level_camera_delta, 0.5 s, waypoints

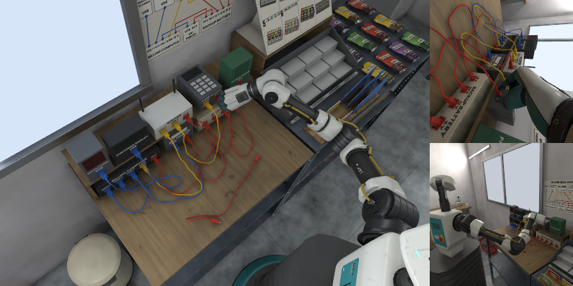R 74 964 749, -48 70 53, -74 1 -68, 1, tips 16 36 124, 16 59 126, 7 45 63, -10 43 56, -22 42 51. Base. Camera 1967, 4 86 51, 100 -5 0

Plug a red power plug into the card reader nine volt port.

R496500505500500500499t502514495i502485495m500500500r500500500l501500500 B500500500
